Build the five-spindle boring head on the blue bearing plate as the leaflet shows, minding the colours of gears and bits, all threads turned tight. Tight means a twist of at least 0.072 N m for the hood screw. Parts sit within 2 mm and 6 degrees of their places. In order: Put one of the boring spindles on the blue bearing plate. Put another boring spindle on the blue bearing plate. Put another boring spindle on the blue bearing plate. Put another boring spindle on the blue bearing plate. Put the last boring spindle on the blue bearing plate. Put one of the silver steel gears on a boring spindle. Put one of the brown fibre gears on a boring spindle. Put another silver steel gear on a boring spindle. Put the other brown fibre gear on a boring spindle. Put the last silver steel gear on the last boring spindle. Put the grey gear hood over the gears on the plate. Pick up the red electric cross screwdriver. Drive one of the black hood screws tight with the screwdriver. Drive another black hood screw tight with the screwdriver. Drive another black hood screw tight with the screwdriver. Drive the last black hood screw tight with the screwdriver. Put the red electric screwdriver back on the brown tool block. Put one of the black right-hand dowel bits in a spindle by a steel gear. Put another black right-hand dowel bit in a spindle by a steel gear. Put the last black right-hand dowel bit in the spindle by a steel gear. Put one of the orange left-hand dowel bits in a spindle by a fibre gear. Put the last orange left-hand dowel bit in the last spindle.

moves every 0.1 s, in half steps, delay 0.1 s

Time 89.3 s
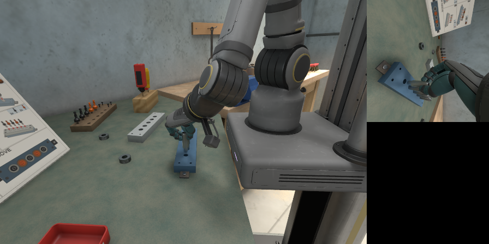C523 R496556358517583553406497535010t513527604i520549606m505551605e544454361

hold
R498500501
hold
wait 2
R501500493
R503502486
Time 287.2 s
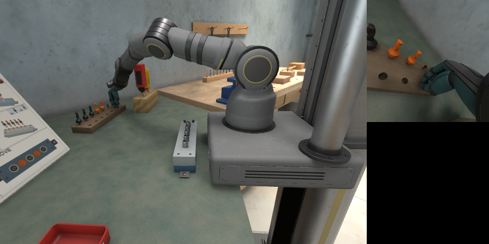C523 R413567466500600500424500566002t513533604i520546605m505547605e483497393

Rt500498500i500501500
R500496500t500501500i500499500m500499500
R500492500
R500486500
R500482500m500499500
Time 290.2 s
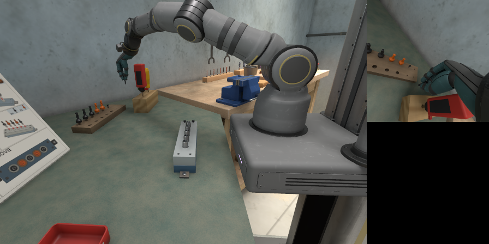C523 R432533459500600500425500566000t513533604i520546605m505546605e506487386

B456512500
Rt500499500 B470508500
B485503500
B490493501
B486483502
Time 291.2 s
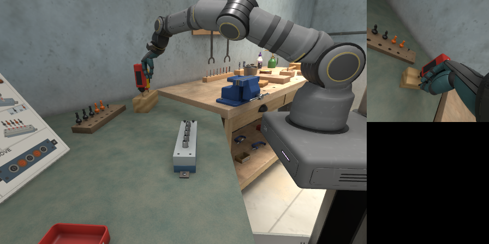C523 R459532460500600500424500565000t513533604i520546605m505546605e533487386

hold
hold
R504500490500498500500t500499500
R507502475500496500500
R515506448500492500500
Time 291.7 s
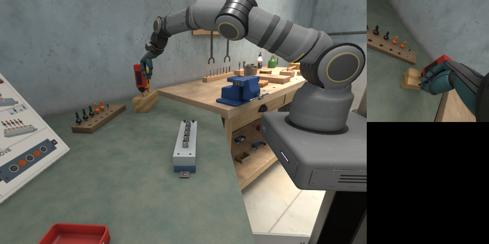C523 R458533458500600500424500565001t513533604i520546605m505546605e532486386

R523510426500488500500
R535516395500484500500
R542518375500480500500t500501500
R546520360499478498500e562430414
R547522355499476498500
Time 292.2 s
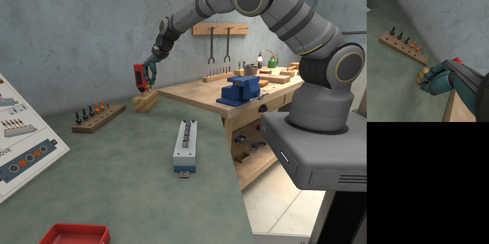C523 R465536438499600500417499556001t513533604i520546605m505546605e538474371

R546522354499476498500
R546522354499476498500
R547522355499476498500
R547522355499478498500
R547522355499476498500e577470471
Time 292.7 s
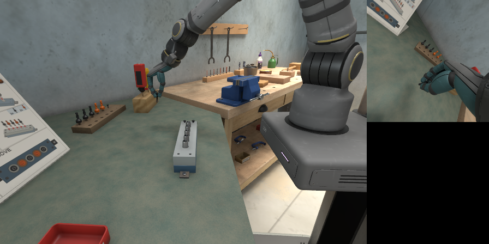C523 R475541405499600501408499540000t513533604i520546605m505546605e556461358

R547522355499476498500t500499500e572478470
R547522355499476498500e568484470
R545522356497478499500e563490470
R545522356497478499500m500501500
R544522361499478498500
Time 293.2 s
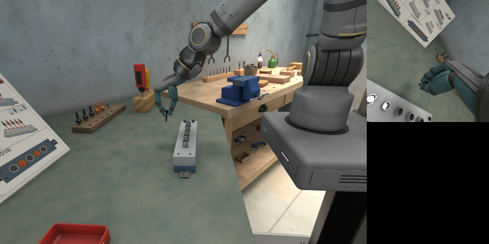C523 R485546373499600500403499523001t513532604i520546605m505546605e572456351

R538524376500478500500t500501500
R533526400500482500500t500502500m500499500
R521528435497488499500i500499500
R513526462
R503518486
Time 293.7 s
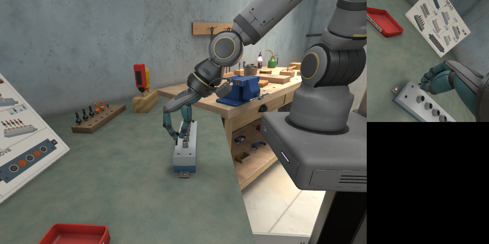C523 R493552350500600500401500510000t513533604i520546605m505546605e581456344

hold
hold
Ri500501500
Rt500499500
Rm500501500
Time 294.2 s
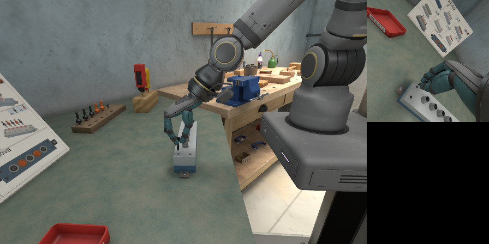C523 R493554349500600500400500510000t513534604i520546605m505546605e579456345

hold
hold
hold
hold
R499500503
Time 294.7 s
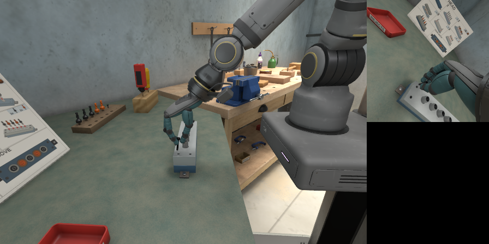C523 R493554349500600500400500510001t513533604i520546606m505547605e579456345

hold
hold
R499498503
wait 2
R505506502
R510514503
R508516503
R500512504
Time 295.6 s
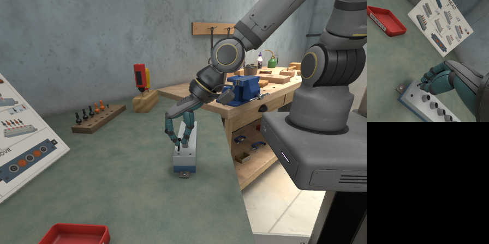C523 R494555349500600500400500510001t513533604i520546606m505547605e579456346

R496508506
R496506506
R496506506
R495506504
R494506502
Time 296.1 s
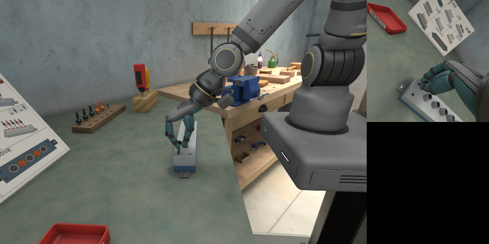C523 R494557350500600500400500510001t513533604i520546606m505547605e577456347

R496504502
R496504500
R496504500
hold
hold
